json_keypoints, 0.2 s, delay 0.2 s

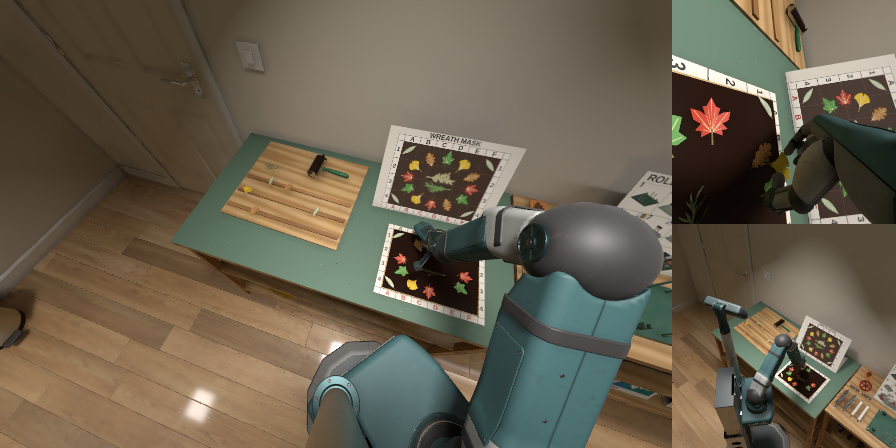R 431 370 40, 36 -16 -92, 25 97 -6, 18, tips 17 23 107, 17 69 108, 7 43 70. Base. Head 58 60. Camera -25 230 788, 27 42 -87, 85 -53 0
{"arm": {"points": [387.1, 389.1, 150.2, 426.0, 351.9, 41.3, 435.6, 388.8, 38.8], "thumb": [16.6, 22.7, 106.6], "index": [17.0, 68.6, 108.0], "middle": [6.5, 43.3, 70.1]}, "base": [0.0, 0.0, 0.000], "head": [1.012, 1.047]}

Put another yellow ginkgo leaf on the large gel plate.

{"arm": {"points": [442.7, 327.7, 145.4, 480.8, 283.3, 39.0, 493.8, 317.4, 35.8], "thumb": [16.6, 23.1, 106.2], "index": [17.2, 66.8, 106.7], "middle": [6.5, 43.3, 70.0]}, "head": [1.010, 1.047]}
